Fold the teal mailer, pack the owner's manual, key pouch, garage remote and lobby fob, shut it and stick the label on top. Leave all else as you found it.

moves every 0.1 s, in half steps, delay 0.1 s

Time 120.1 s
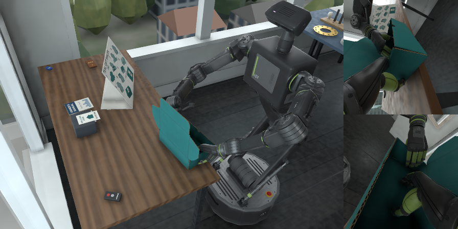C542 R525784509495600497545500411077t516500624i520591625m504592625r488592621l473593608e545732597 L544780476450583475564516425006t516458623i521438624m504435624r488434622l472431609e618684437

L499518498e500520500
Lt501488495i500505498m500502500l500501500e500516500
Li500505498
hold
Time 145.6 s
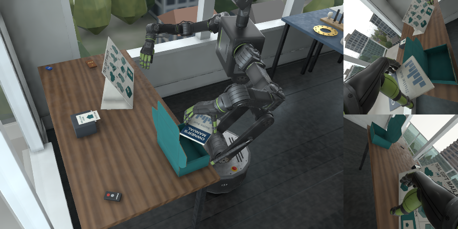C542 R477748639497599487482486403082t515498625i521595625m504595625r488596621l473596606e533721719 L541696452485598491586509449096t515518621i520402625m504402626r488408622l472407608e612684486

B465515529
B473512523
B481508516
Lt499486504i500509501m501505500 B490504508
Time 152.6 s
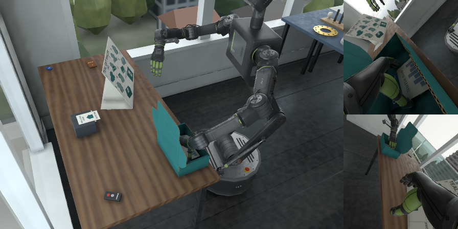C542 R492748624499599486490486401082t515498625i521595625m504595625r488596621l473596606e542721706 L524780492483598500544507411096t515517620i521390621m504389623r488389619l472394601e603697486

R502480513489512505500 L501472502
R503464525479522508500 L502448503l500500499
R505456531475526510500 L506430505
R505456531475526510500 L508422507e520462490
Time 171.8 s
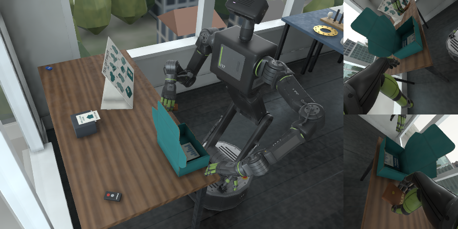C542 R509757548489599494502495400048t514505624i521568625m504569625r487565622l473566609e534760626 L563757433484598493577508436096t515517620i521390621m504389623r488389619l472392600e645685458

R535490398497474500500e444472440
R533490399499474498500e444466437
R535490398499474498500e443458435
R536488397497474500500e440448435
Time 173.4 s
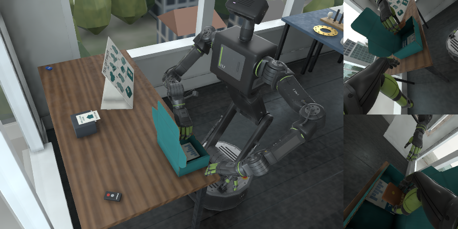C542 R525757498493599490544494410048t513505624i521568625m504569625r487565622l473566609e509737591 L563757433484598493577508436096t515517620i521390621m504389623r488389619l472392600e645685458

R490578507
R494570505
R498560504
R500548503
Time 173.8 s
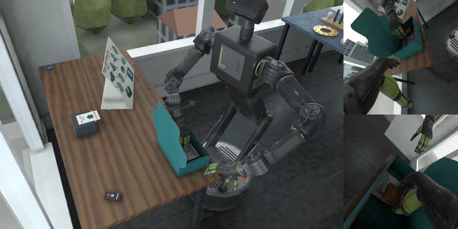C542 R524773499493599490544494410048t513505624i521568625m504569625r487565622l473566609e512743596 L563757433484598493577508436096t515517620i521390621m504389623r488389619l472392600e645685458

R500534503
R500520503
hold
R500502503
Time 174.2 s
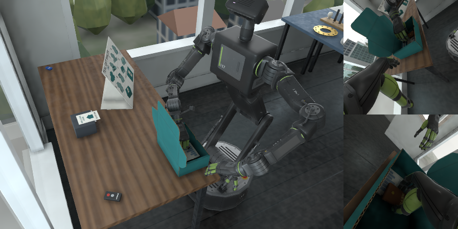C542 R524780499493599490544494410048t513505624i521568625m504568625r487565622l473566609e514745597 L563757433484598493577508436096t515517620i521390621m504389623r488389619l472392600e645685458

Rt501518499
hold
Rt500509500i500495499m500497499r500499500
Rt499500500i500499500m500501500r500500501
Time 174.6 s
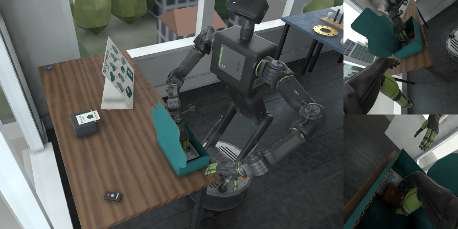C542 R524780498493599489544494410048t513505624i521568625m504568625r487565622l473566609e514745597 L563757433484598493577508436096t515517620i521390621m504389623r488389619l472392600e645685458

Rt500498500i500502500m500502500r500503500l500502500
Rt500496500i500504500m500504500r500505500l500505500
Rt501495500i500515500m500510500r500514500l500513500
Rt501497500i500516500m500515500r500523500l499519500
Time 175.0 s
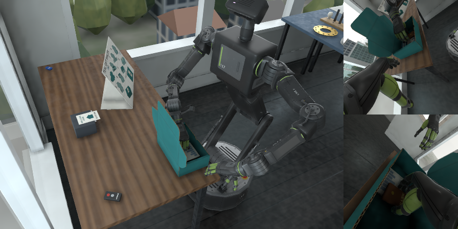C542 R524780499493599490544494410055t513501624i521571625m504572625r487568622l473569609e514745597 L563757433484598493577508436096t515517620i521390621m504389623r488389619l472392600e645685458

Rt501503500i500511500m500511500r500517500l500516500
Rt501508500r500508500
Rt501509500
Rr500498500
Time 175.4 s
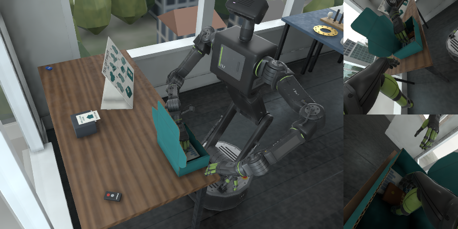C542 R524781499493599490544494410065t514504624i521585625m504584625r487587622l473587609e514745597 L563757433484598493577508436096t515517620i521390621m504389623r488389619l472392600e645685458

hold
hold
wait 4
R501498504
R499498506
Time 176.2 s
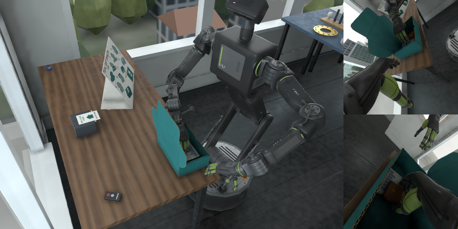C542 R524780499493599490544494410061t515508624i521585625m504584625r487585622l473587609e514745597 L563757433484598493577508436096t515517620i521390621m504389623r488389619l472392600e645685458

hold
hold
hold
R501466502
R504432502
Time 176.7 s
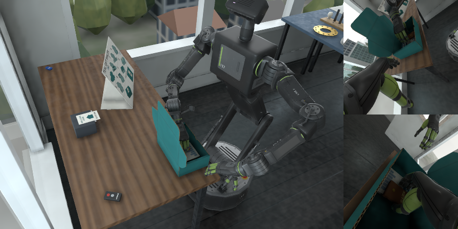C542 R523780499493599490544494410061t515508624i521585625m504584625r487585622l473587609e514745598 L563757433484598493577508436096t515517620i521390621m504389623r488389619l472392600e645685458

R505406504
R507402512
R499408533493504498500
R490424554488512497500
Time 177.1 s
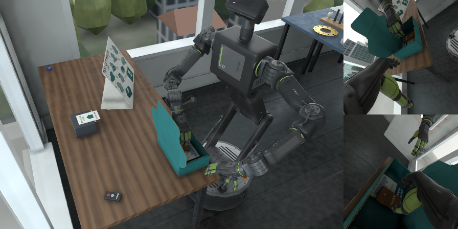C542 R524763500493599490544494410061t515509624i521585625m504584625r487585622l473587609e510740595 L563757433484598493577508436096t515517620i521390621m504389623r488389619l472392600e645685458

R479438577482518496500
R474444590478522494500
R472450597475524493500
R469452597475524493500
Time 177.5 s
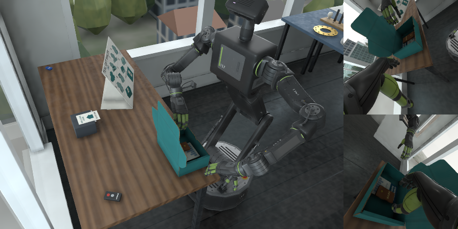C542 R520749513494597478532481407061t515509624i521585625m504584625r487585622l473587609e506742610 L563757433484598493577508436096t515517620i521390621m504389623r488389619l472392600e645685458

R463452592478522494500
R454454583478522494500e514500601
R436458569476524495500
R421460558475524493500
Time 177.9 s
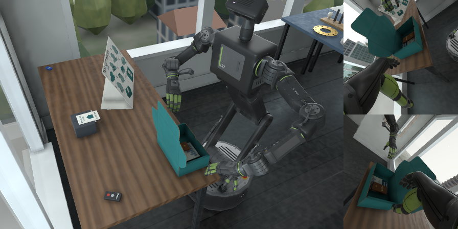C542 R512738532493592462515464408061t515509624i521585625m504584625r487585622l473587609e508743634 L563757433484598493577508436096t515517620i521390621m504389623r488389619l472392600e645685458

R411460550475524493500
R407460548476524495500
R407460548476524495500e516492543
R407460548476524495500e516498533
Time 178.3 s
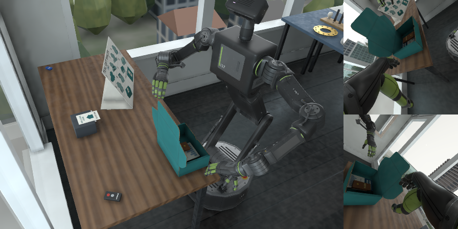C542 R494730542488585448497448415061t515509624i521585625m504584625r487585622l473587609e511741650 L563757433484598493577508436096t515517620i521390621m504389623r488389619l472392600e645685458

R408462547476524495500e515500524
R416464544478522494500
R448476528486514498500
R483492510
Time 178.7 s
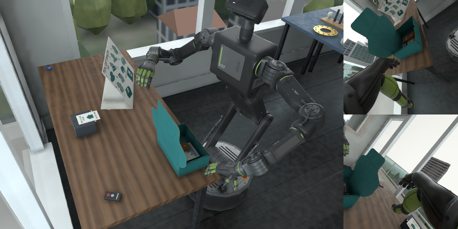C542 R475721551482576437481435427061t515509624i521585625m504584625r487585622l473587609e514740656 L563756433484598493577508436096t515517620i521390621m504389623r488389619l472392600e645686458

R498498501500502500500
R503498500
hold
B500500501
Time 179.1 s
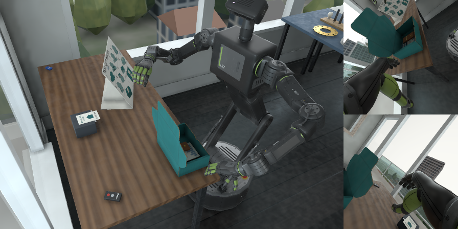C542 R472721552481574436479433429061t515509624i521585625m504584625r487585622l473587609e515740656 L563757433484598493577508436096t515517620i521390621m504389623r488389619l472392600e645686458

B503498507
B509495519
B515492533
B521490546
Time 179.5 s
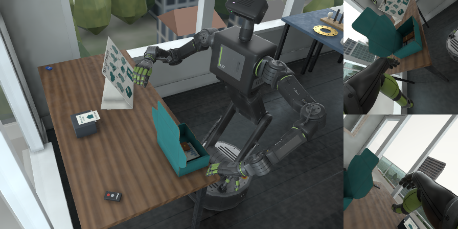C542 R472720548482574436481433428061t515509624i521585625m504584625r487585622l473587609e511740653 L566756432484598492578508438096t515517620i521390621m504389623r488389619l472392600e647686458

B526488557
B531486565
B533484571
B534484574
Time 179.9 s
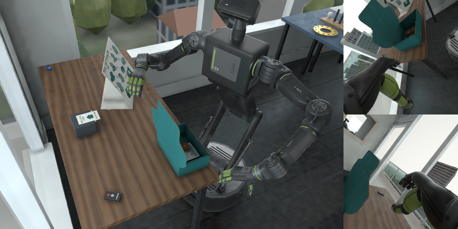C542 R468720525493574434492433426061t515509624i521585625m504584625r487585622l473587609e490740635 L579756425486598490587508452096t515517620i521390621m504389623r488389619l472392600e655686464

B535484576
B534484572
B532485568
B528487561
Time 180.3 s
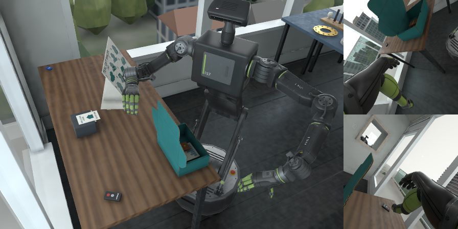C542 R468721492508575434509433426061t515509624i521585625m504584625r487585622l473587609e466740604 L599757419488598487596507472096t515517620i521390621m504389623r488389619l472392600e664686474

B524489552
B518491540
B511494526
B505497512
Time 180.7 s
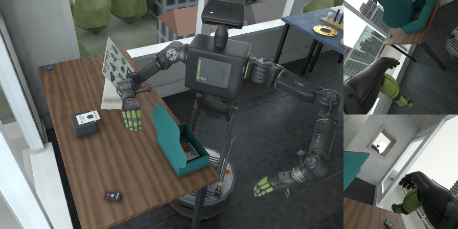C542 R473721470517575436519433428061t515509624i521585625m504584625r487585622l473587609e453740580 L612757417490598485599507486096t515517620i521390621m504389623r488389619l472392600e670685483

hold
hold
hold
hold
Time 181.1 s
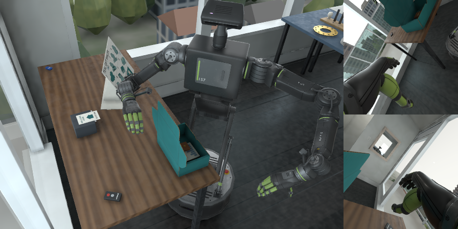C542 R475720466519574436522433429061t515509624i521585625m504584625r487585622l473587609e452740577 L616756418491598485599508489096t515517620i521390621m504389623r488389619l472392600e671685484

hold
hold
hold
hold
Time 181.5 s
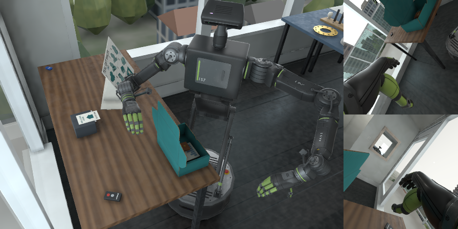C542 R474721466519575436522433429061t515509624i521585625m504584625r487585622l473587609e452740576 L616757417491598485599508489096t515517620i521390621m504389623r488389619l472392600e670686483

hold
R473488470508506501500t500498500i500503500m500503500r500503500l500502500
R448480436518512504500
R438482422524516505500l500502500
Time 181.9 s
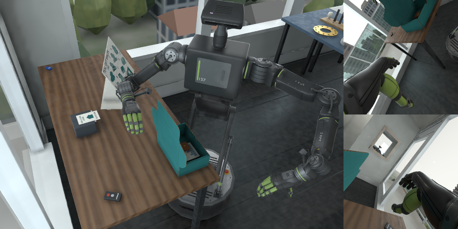C542 R472720464518576438521435427062t515508624i521585625m504585625r487585622l473588609e451739573 L616756418491598485599508489096t515517620i521390621m504389623r488389619l472392600e671686484

R436490423524516505500
R436492423521516505500
R437494424521518505500
R441502429522518506500
